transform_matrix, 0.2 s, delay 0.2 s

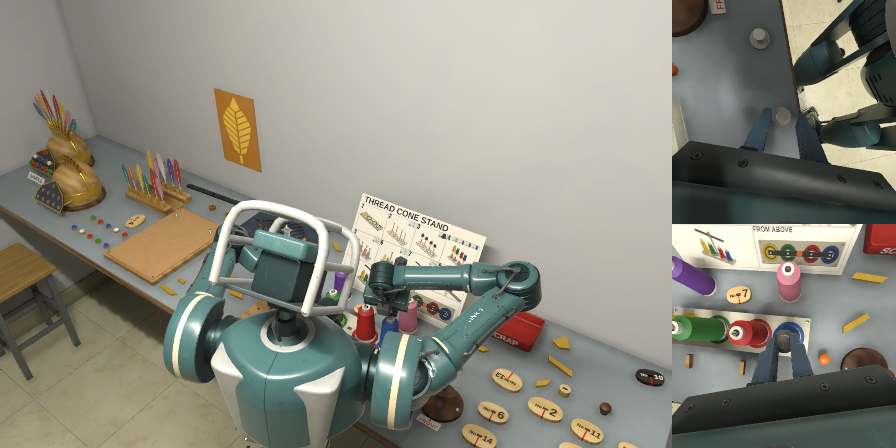R 400 -133 178, 43 -3 -90, -5 -100 1, 17. L 226 -55 56, -28 -31 -91, -74 67 0, 34. Base. Camera -644 -302 1204, 78 23 -58, 27 -96 -2
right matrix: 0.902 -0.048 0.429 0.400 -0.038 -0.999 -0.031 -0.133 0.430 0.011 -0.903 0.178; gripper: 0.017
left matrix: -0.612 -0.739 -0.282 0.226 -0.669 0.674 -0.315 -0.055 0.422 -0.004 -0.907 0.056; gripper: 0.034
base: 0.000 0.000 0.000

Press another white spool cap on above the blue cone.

right matrix: 0.902 -0.047 0.430 0.403 -0.036 -0.999 -0.034 -0.133 0.431 0.015 -0.902 0.168; gripper: 0.000
left matrix: -0.612 -0.739 -0.282 0.226 -0.669 0.674 -0.315 -0.055 0.422 -0.004 -0.906 0.056
